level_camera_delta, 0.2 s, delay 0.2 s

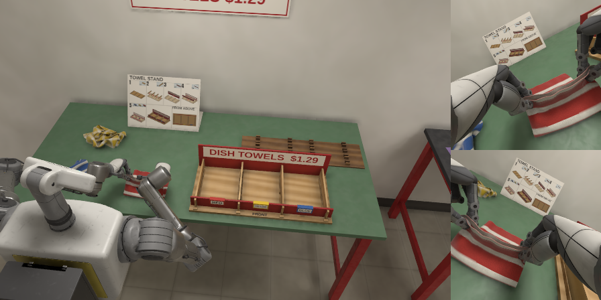R -295 1265 1097, -19 97 16, 10 -15 98, 0, tips 17 39 135, 27 50 134, 7 51 135, -11 47 60. L -443 1266 1116, 23 97 13, -10 15 -98, 0, tips 17 -40 135, 28 -52 135, 8 -55 137, -11 -47 60. Base. Camera 1363, 1 70 72, 100 -1 0

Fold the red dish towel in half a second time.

R505517538473500503500t505536483i493485493m498484491r500500500 L506517539474500504500t505466484i492516492m496519488r500500500 B500500500
